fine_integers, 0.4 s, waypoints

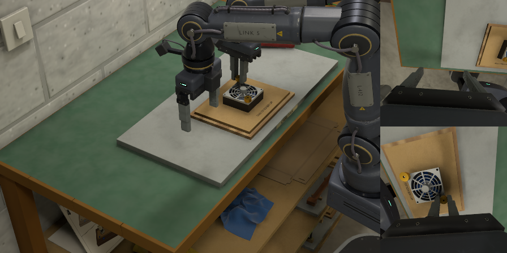R 481 165 82, 0 0 -100, 100 5 0, 18. L 332 470 190, 0 0 -100, 17 -99 0, 100. Base. Camera -466 1275 986, 58 -56 -59, -71 -70 -4
48136,16454,8207,-21623,-22741,-32,1757,33237,47026,18991,31293,2627,-43,10029,0,0,0

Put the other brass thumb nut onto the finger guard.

48056,16407,8017,-25928,-17675,-26,0,33244,47016,18994,31297,2627,-40,10029,12,-6,-2
